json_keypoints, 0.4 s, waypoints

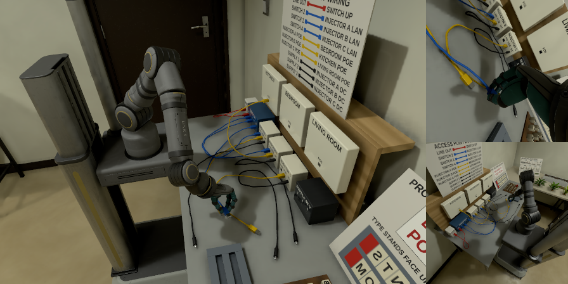R 312 -321 813, 5 -13 -99, 94 34 0, 9, tips 13 27 104, 20 49 105, 5 49 105. Base. Camera 229 -864 1455, 9 81 -58, 98 -16 -7
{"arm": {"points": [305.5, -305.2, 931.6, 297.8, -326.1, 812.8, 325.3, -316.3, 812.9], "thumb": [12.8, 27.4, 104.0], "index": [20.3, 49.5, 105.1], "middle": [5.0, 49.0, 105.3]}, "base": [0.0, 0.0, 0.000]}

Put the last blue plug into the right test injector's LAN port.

{"arm": {"points": [367.0, -242.9, 955.2, 372.3, -261.5, 836.4, 386.1, -247.1, 836.4], "thumb": [14.1, 44.8, 97.4], "index": [18.8, 41.8, 102.3], "middle": [5.0, 40.1, 101.3]}, "base": [0.0, -0.1, 0.000]}
